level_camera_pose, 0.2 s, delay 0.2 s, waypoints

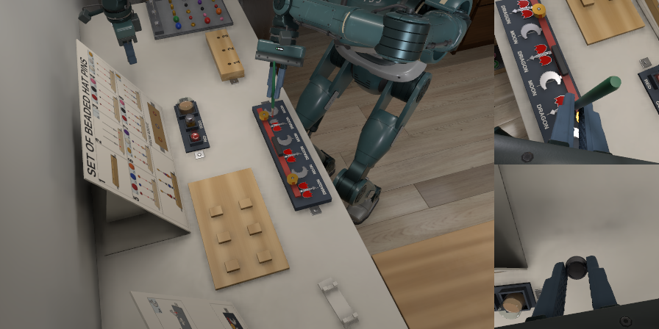R -341 724 975, -1 100 0, -37 0 93, 24. L 44 717 803, -18 81 -56, -95 -1 30, 7. Base. Camera 843, -2 78 63, 100 3 0
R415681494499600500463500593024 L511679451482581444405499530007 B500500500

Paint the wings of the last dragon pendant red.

R415681494499600500463500593017 L495674447465581453420500560000
